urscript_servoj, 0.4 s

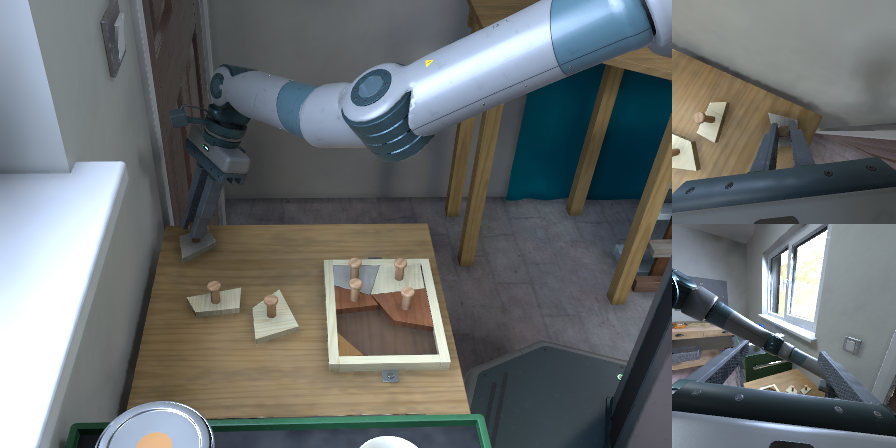R joints 20 34 -10 142 -85 58 -16, 421 -52 514, 15 99 -7, 98 -15 -8, 128. L joints 55 15 -69 50 -147 76 93, 772 255 45, 23 33 -92, 81 -58 0, 20. Torso joints 899. Camera 247 1128 858, 23 -74 -63, -95 -31 3
servoj([0.3434, 0.6019, -0.1763, 2.4721, -1.4808, 1.0123, -0.2799]) # right
rq_move(0) # right
servoj([0.9590, 0.2646, -1.2036, 0.8747, -2.5655, 1.3289, 1.6213]) # left
rq_move(215) # left
set_torso([0.899])

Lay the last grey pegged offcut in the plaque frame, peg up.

servoj([0.9725, 0.2932, -1.1982, 0.9482, -2.5552, 1.3835, 1.6319]) # left
rq_move(255) # left
